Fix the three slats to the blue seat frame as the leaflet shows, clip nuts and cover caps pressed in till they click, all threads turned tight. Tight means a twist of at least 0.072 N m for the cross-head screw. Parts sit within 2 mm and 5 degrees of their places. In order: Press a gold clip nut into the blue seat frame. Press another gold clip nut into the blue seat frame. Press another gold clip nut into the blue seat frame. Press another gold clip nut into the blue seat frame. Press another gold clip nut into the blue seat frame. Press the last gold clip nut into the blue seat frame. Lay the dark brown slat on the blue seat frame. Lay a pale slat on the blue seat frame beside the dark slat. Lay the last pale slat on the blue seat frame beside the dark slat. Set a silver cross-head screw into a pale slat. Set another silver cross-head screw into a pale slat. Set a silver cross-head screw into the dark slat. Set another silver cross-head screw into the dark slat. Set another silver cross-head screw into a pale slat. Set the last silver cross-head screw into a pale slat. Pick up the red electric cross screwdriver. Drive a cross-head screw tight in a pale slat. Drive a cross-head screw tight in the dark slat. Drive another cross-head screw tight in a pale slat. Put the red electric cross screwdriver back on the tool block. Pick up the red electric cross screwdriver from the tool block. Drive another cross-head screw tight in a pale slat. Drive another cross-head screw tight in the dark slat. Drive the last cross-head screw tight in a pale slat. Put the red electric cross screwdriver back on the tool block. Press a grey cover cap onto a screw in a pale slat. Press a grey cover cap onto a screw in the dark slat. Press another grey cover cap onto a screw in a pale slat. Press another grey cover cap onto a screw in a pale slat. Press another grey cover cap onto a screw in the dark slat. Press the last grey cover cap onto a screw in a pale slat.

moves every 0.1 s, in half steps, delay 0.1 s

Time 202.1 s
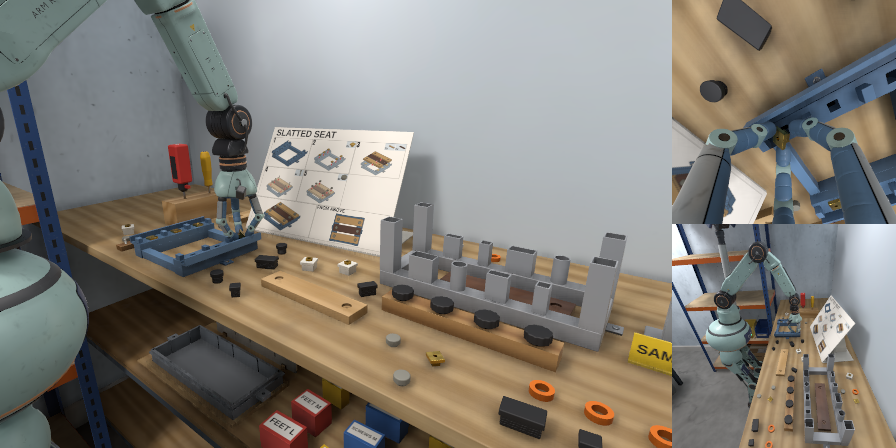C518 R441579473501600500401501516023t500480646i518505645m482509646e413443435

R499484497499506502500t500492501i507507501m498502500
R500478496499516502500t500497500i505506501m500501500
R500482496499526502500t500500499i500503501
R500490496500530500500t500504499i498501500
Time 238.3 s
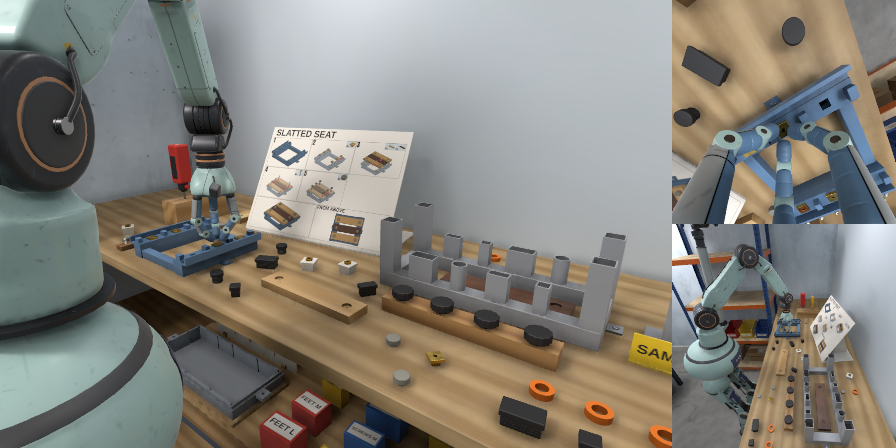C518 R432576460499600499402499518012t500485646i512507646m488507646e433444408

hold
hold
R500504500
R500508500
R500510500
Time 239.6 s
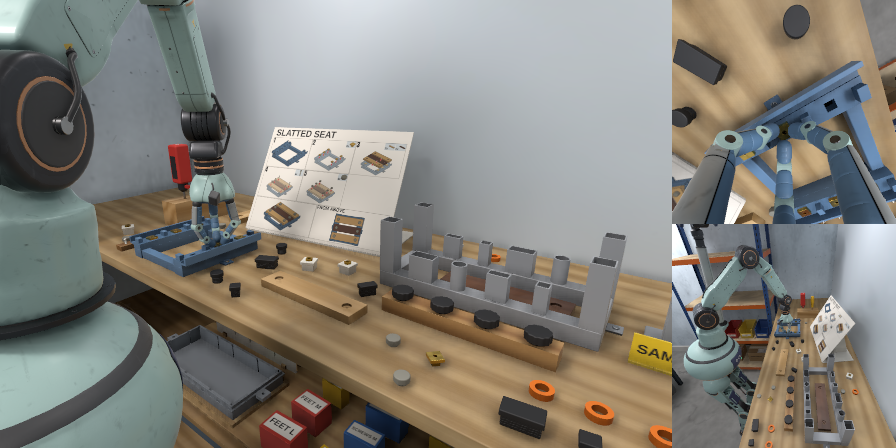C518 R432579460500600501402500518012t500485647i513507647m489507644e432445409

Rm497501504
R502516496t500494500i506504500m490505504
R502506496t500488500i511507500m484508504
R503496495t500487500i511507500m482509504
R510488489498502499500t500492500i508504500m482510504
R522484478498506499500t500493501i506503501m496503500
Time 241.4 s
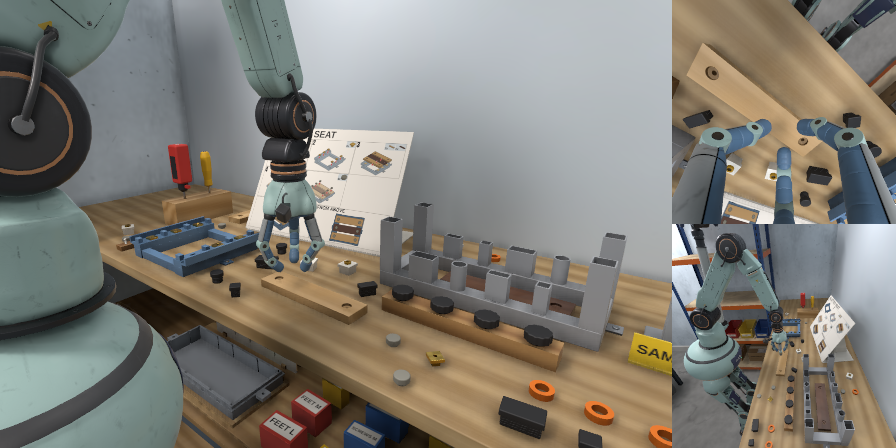C518 R481574414500600501414499551035t500475647i522513646m478513647e459432384

R593498415498518499500
R595496414498518499500
R594496416499520497500
R594498416499520497500
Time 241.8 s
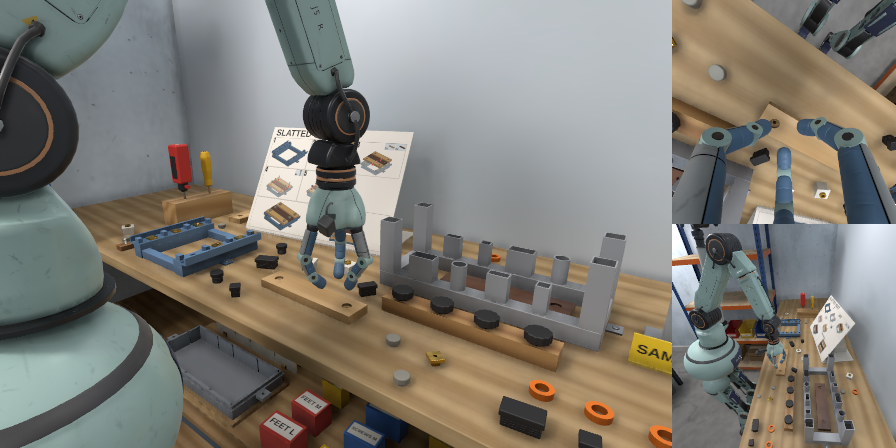C518 R504573393500600501424499565035t500475647i522513646m478513647e471432371

R594498416498518499500
R594498416498518499500
R587504421498518499500
R575512432498516499500
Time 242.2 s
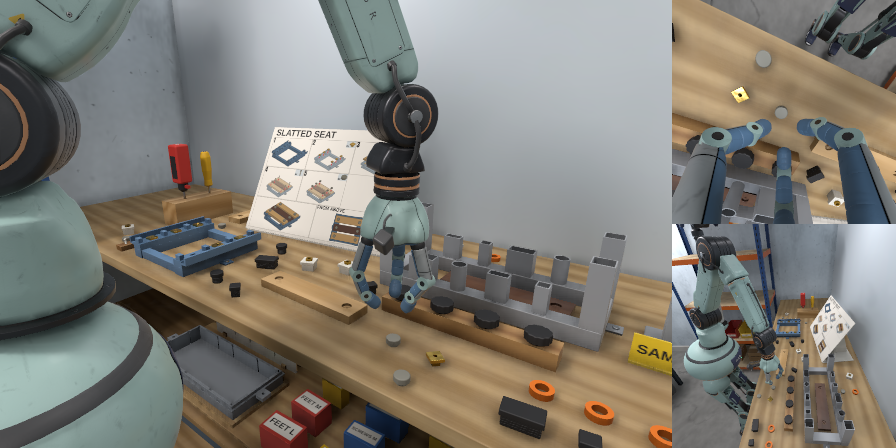C518 R521572376500600501432499574035t500475647i522513646m478513647e478435364

R549520457498510499500
R524524479
R510516494499502497500
R503508499
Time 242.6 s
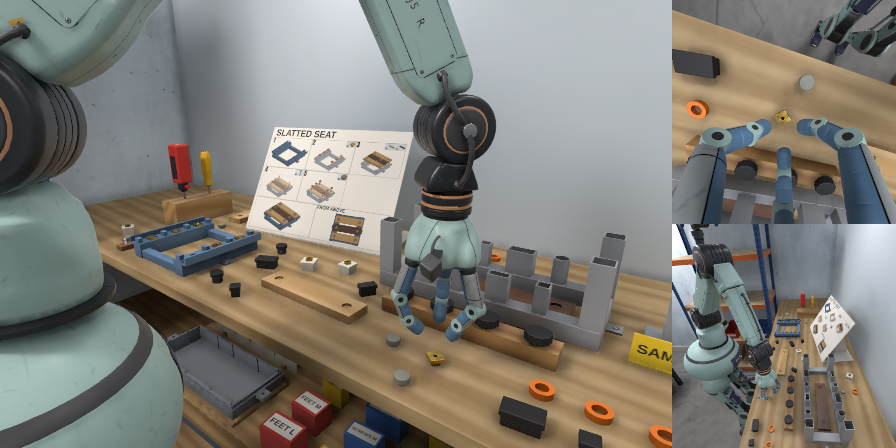C518 R532577366500600500438500579035t500475647i522513646m478513647e487440359

R500502500500500500500
hold
hold
R499516502
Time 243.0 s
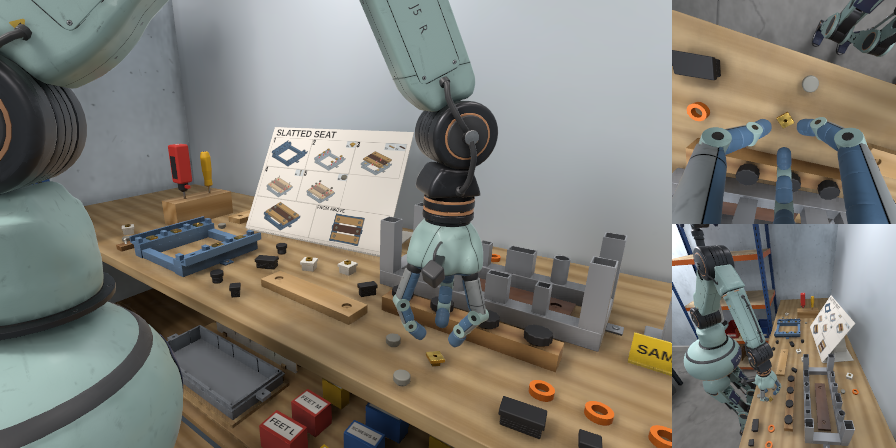C518 R532577366500600500439500579035t500475647i522513646m478513647e487440359

R499532502
R499544502500498500500
R499546502
R500536500
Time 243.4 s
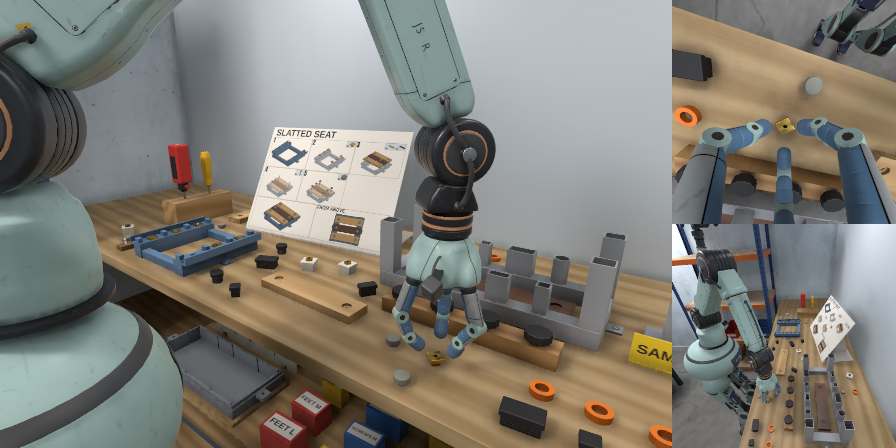C518 R532583366500600500438500579035t500475647i522513646m478513647e490444360

R500522500
hold
hold
hold
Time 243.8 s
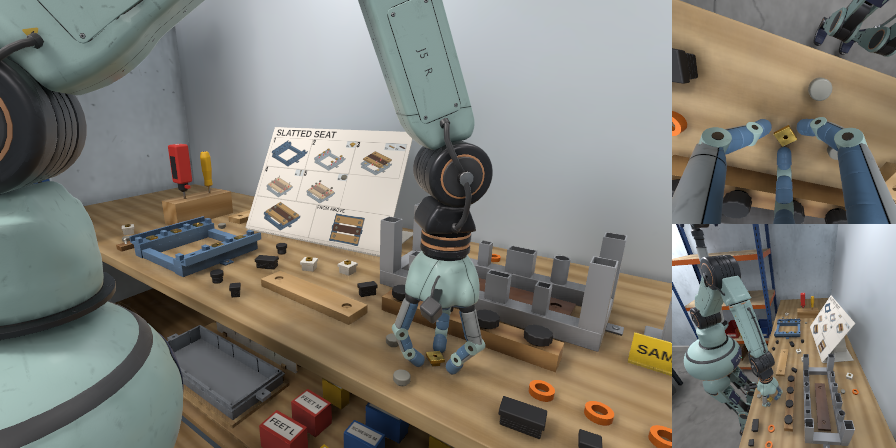C518 R532588366500600500438500578034t500475647i522513646m479512647e493447361

R498498499
R498494499t500506500i495497500m505497500
Rt500512500i490494500m510494500
Ri490494500
Rt500503498i495497498m506497497
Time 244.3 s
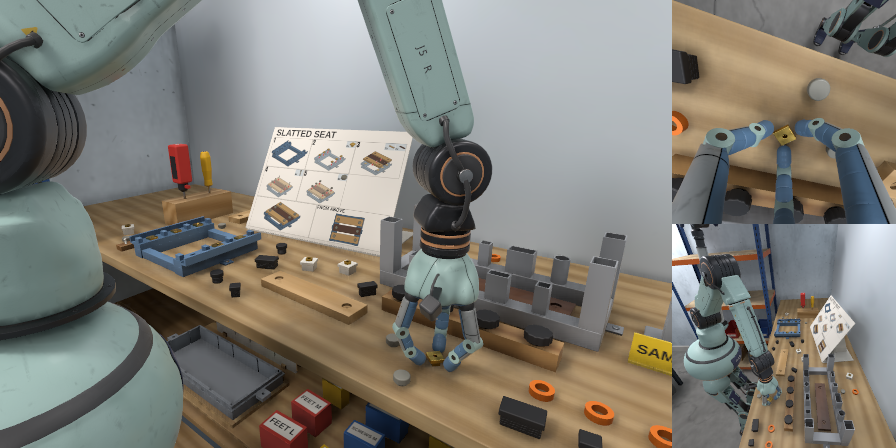C518 R532587366500600500438500578025t500480647i518511647m482510647e493447361

Rt500505496i493496495m509495494
R500502500t500507495i490495493m512493492
Rm510493494
Ri491496496
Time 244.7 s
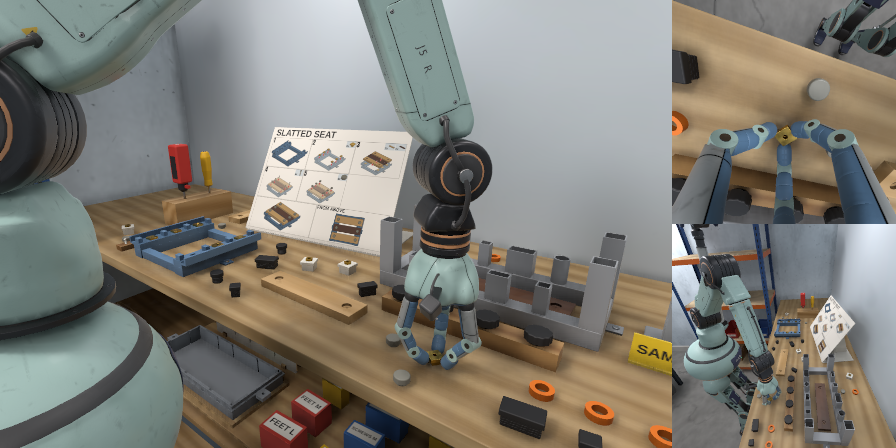C518 R532587366500600500438500578020t500482646i516508646m485509646e493447361

hold
R500496500
R499482502
R493468505500502500500
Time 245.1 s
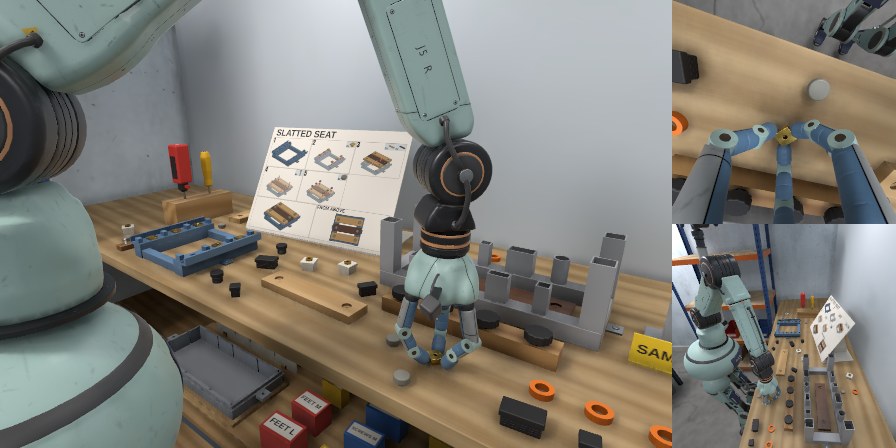C518 R532586366500600500438500578020t500482646i516508645m484509646e492446360

R469462520500508500500
R446464540500512500500
R421474559500518500500
R404484570500522500500
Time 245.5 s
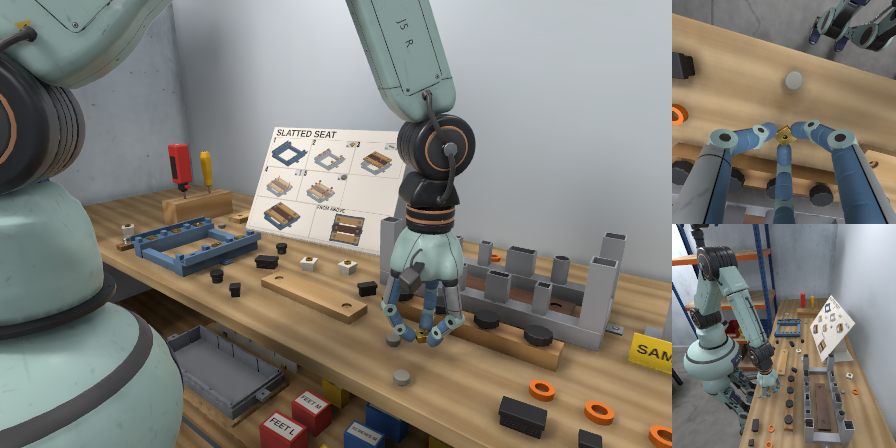C518 R524579372500600500443500582020t500482646i516508645m484509646e483438364

R397490575499524502500
R394494576499526502500
R394494576502526501500
R396494577502524501500
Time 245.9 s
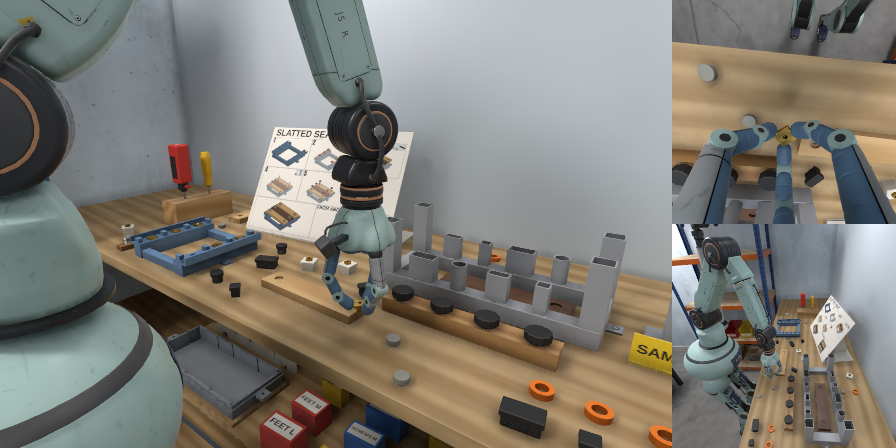C518 R505577386501600499457501590020t500482646i516508645m484509646e474434372

R396494577501524503500
R394494576499526502500i491497496m509492495
R393494578500526500500
R396494577502524501500
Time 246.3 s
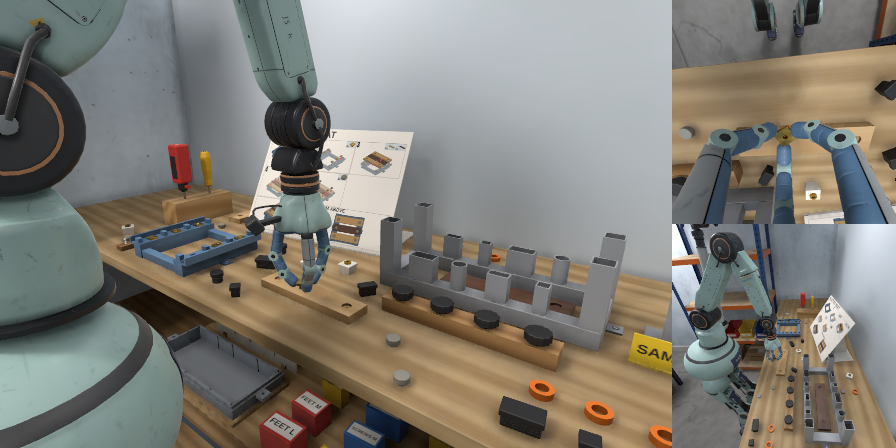C518 R479575405501600499477501597020t500482646i515509645m484509646e457431383

R396494577501524503500
R396494577501526503500
R395494579502526501500
R393494578502524501500
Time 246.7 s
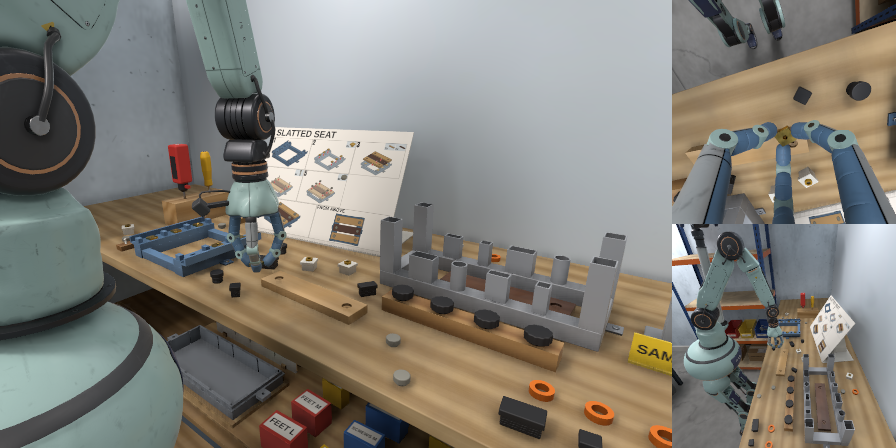C518 R457574422501600499496501600020t500482646i515509645m484508646e445431390

R393494578502524501500
R396496577501526503500
R401498576501524503500
R412502568501520503500
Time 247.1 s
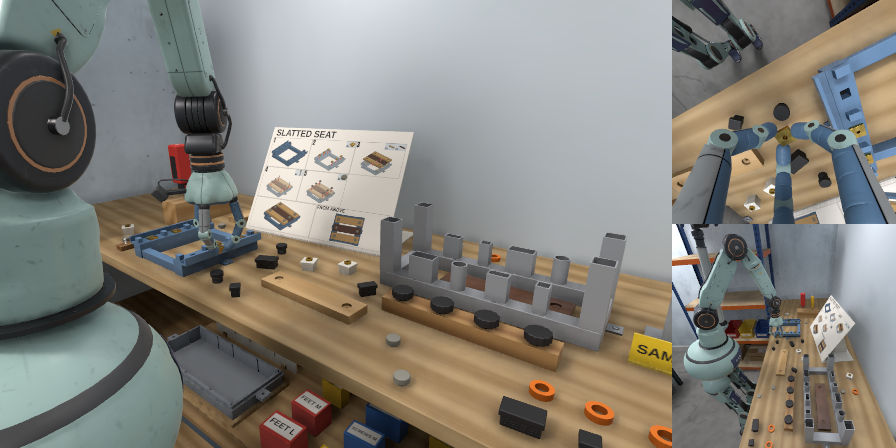C518 R435573438501600500515500599020t500482646i515509645m484508646e432434397

R438510547502514501500
R464514527502510501500i493496497m510493495
R485510512
hold
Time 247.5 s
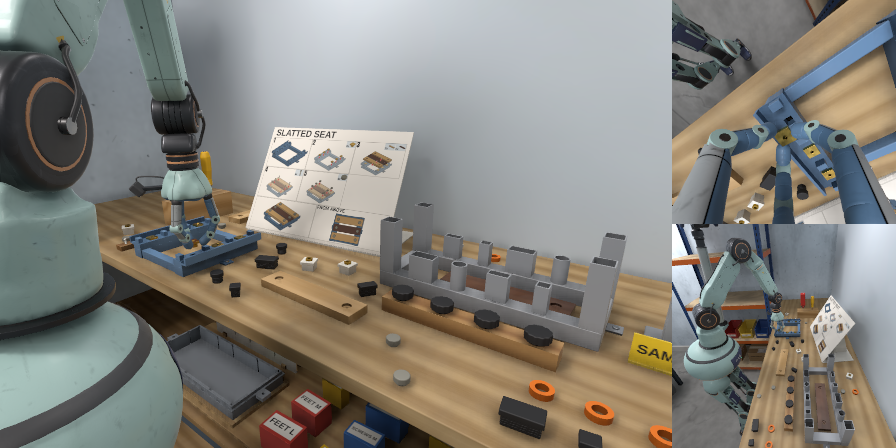C518 R423575447501600500524500597020t500482646i515509645m484508646e428438402

hold
hold
R501512503500498500500
R501524503500496500500
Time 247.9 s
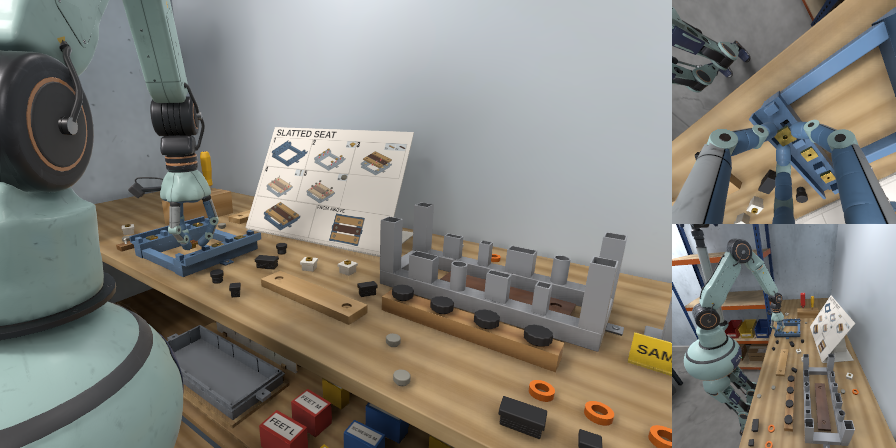C518 R423575447500600500524500597020t500482646i515508646m484508646e428438403

R501524503
R500516500
hold
R500502500t500506498i494497498m508494496
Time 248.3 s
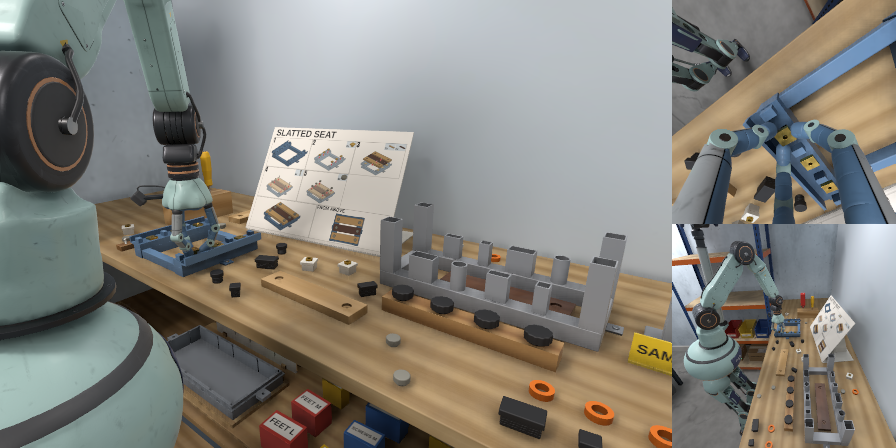C518 R423579448500600500523500597020t500482646i515508646m484508646e428441405

Rt500502499i498499499m503498499
Rt500499500i501501500m499501500
R500500500t500497500i503502500m497502500
Rt500497500m497502500
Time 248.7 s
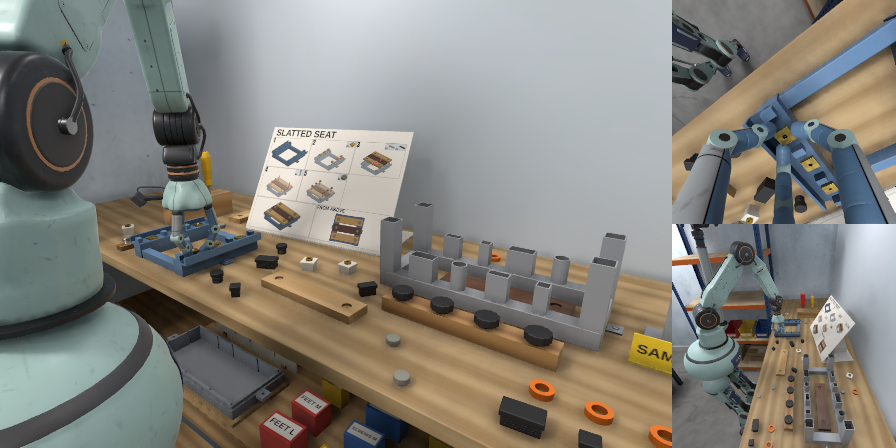C518 R423579448500600500523500597022t500481646i516508646m484509646e428441405

hold
Ri501501500m498501500
Rm498501500
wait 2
R500498500
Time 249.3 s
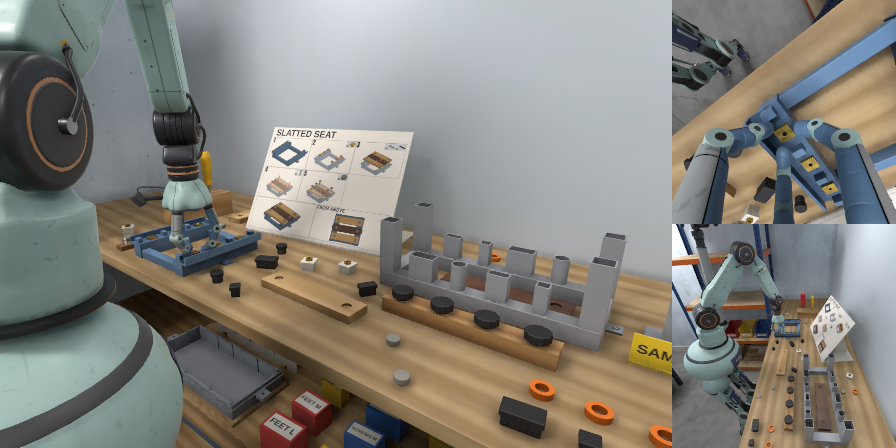C518 R423579448500600500523500597028t500478646i519510646m480511646e428441405

R500496500
R500492500t500504501i497499501m504498501
R497488501
R497484501t500505500i496498500m504498500
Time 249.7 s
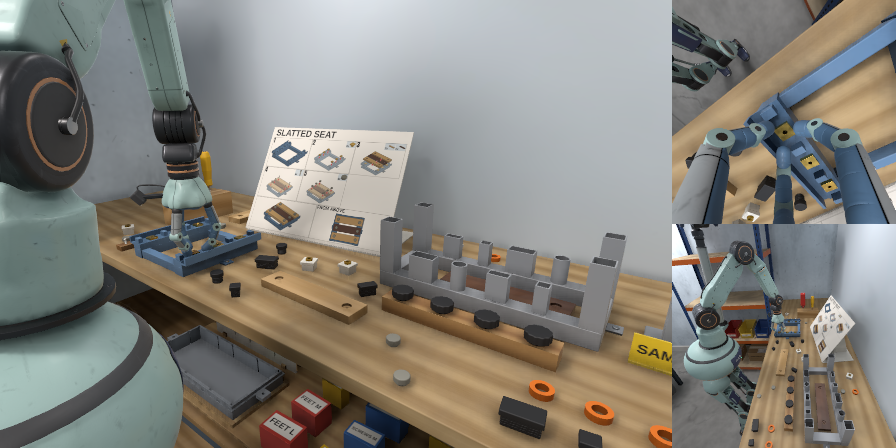C518 R423578448500600500523500597026t500480647i518510646m481511647e428440405

R497488501t500505500i495497500m506497500
R497494501t500504498i496498498m505498498
Rt500506497i493496496m508495496
Rt500502499i498499499m502499499
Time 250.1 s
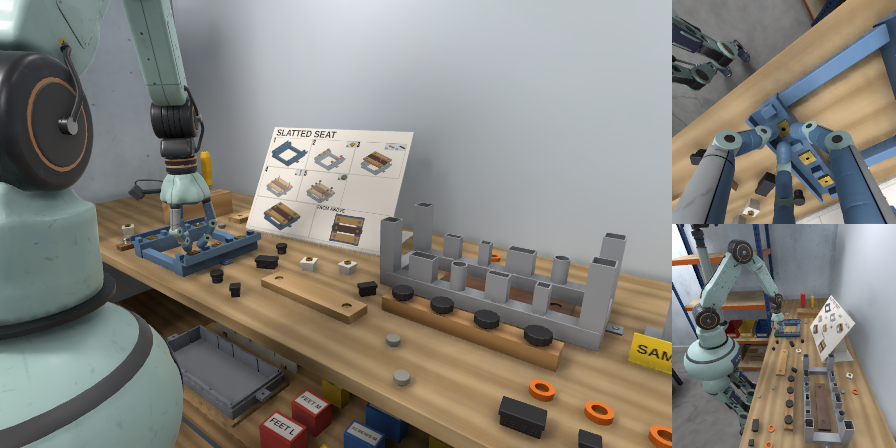C518 R422576448500600500523500597012t500486645i512507645m488507645e427439403

Rt500503499i496498499m504497498
R500502500t500505498i494496497m507496497
R500504500t500506498i492496496m508495496
R500504500t500497502i502501502m498502502
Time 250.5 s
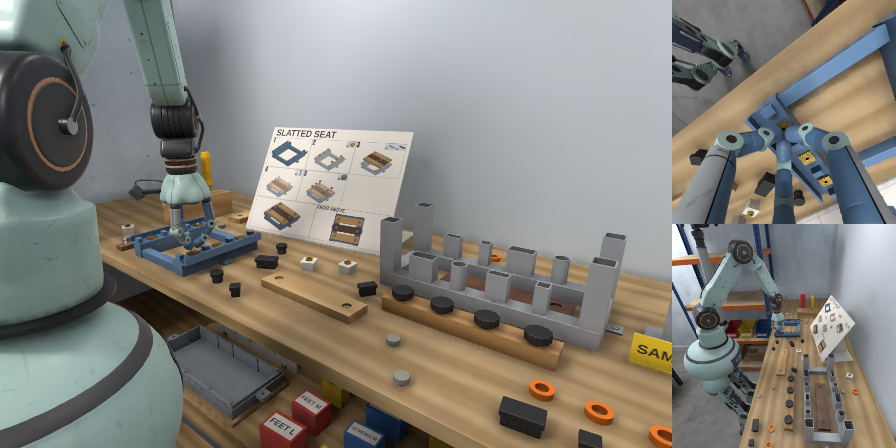C518 R422576448500600500523500597000t500491644i507504643m494503643e427439403

R500506500t500494503i506504504m494504504
R500508500
R500512500i503502502
R500514500
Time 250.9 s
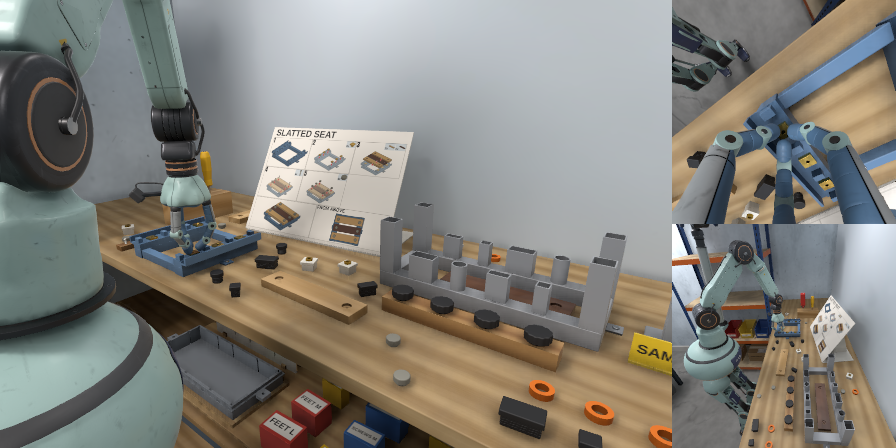C518 R422578448500600500523500597012t500486646i512507646m488507647e427440404

R500516500
R498520499
Rm498502502
R498518499
